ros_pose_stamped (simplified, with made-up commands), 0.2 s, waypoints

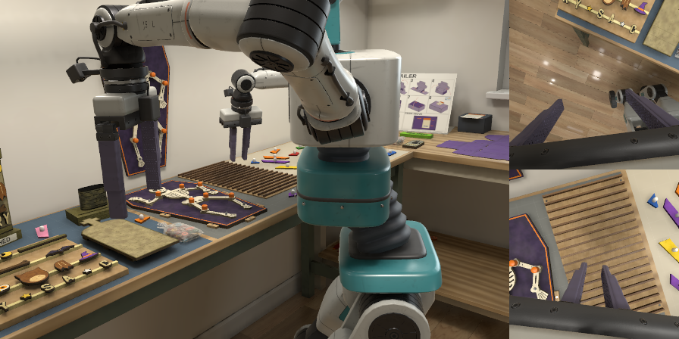R 385 -475 92, 14 -20 -97, -83 -56 -1, 30. L 360 362 237, 0 0 -100, 0 -100 0, 128. Base. Camera 31 1057 478, 19 -95 -27, -98 -18 -4
right_pose: {position: {x: 0.3851, y: -0.4748, z: 0.0915}, orientation: {x: 0.876, y: -0.465, z: 0.112, w: 0.056}}
right_gripper: {position: 0.0300}
left_pose: {position: {x: 0.3602, y: 0.3622, z: 0.2373}, orientation: {x: 1.000, y: 0.001, z: 0.000, w: 0.001}}
left_gripper: {position: 0.1280}
base: {forward: 0.0000, left: 0.0000, turn_left: 0.000}

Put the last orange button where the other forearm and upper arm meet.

right_pose: {position: {x: 0.3392, y: -0.5177, z: 0.0915}, orientation: {x: 0.859, y: -0.495, z: 0.110, w: 0.065}}
left_pose: {position: {x: 0.3603, y: 0.3623, z: 0.2372}, orientation: {x: 1.000, y: 0.001, z: 0.000, w: 0.000}}
base: {forward: 0.0001, left: 0.0000, turn_left: 0.000}
